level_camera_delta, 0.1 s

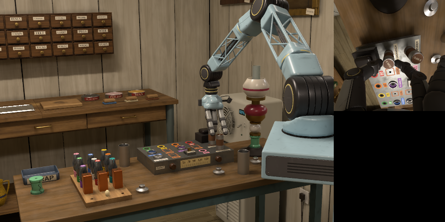R 206 530 2012, 1 100 0, 15 0 -99, 29, tips 0 -30 176, 30 127 155, 0 23 180, -30 125 156. Base. Camera 669, -1 21 98, 100 3 0

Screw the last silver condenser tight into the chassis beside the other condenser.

R499501501501547500485t500502498i500500500m500482494r500501499 B500500500
